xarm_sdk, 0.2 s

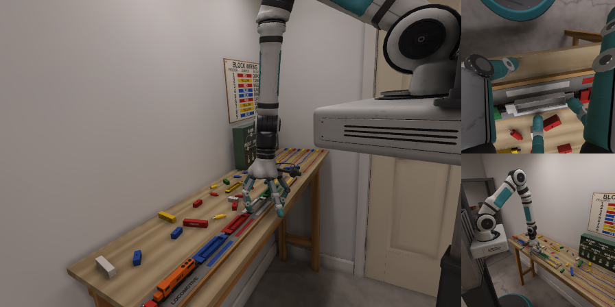R 395 140 27, 0 14 -99, 64 76 11, 96, tips 0 -56 147, 112 -36 130, 33 45 146, -33 45 147, -113 -37 129. Base. Camera -109 619 370, 78 -57 -24, -60 -79 -9
arm.set_servo_cartesian([394.9, 140.1, 27.3, 173.8, -4.9, 140.5])
arm.set_gripper_position(518)
arm.move_thumb(0.0, -56.1, 146.5)
arm.move_index(112.4, -36.5, 129.6)
arm.move_middle(33.2, 45.4, 146.0)
arm.move_ring(-33.2, 45.3, 146.6)
arm.move_little(-112.8, -36.7, 128.9)
base.move(0.0, 0.0, 0.0)

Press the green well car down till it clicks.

arm.set_servo_cartesian([394.1, 139.9, 24.1, 173.5, -5.5, 140.5])
arm.set_gripper_position(521)
arm.move_thumb(0.0, -56.9, 146.6)
arm.move_index(113.3, -36.7, 129.0)
arm.move_middle(33.2, 45.6, 146.5)
arm.move_ring(-33.5, 45.5, 146.6)
arm.move_little(-112.8, -36.6, 129.0)
base.move(0.0, -0.1, 0.0)
